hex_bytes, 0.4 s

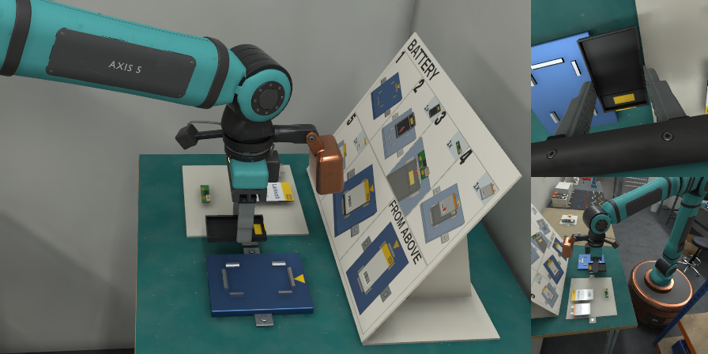R 14 661 895, 0 100 1, -12 -1 99, 53. Camera 716, 4 54 84, 100 -7 0

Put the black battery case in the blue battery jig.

7255508948008008008A7
